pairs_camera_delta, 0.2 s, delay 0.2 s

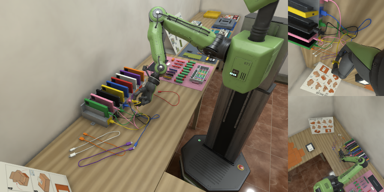R -52 32 931, -69 48 -54, 7 79 61, 2, tips 19 33 107, 18 56 108, 7 45 62, -10 43 55. Base. Camera 789, -2 -78 -63

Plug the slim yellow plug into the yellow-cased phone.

position x=+0 y=+0 z=+0 rotation rx=+0.0 ry=-0.1 rz=+0.0 grip=-2 thumb thumb_x=+0 thumb_y=+6 thumb_z=-3 index index_x=+2 index_y=-8 index_z=-5 middle middle_x=+0 middle_y=+0 middle_z=+0 ring ring_x=+0 ring_y=+0 ring_z=+0 | base forward=+0 left=+0 turn_left=-2.9
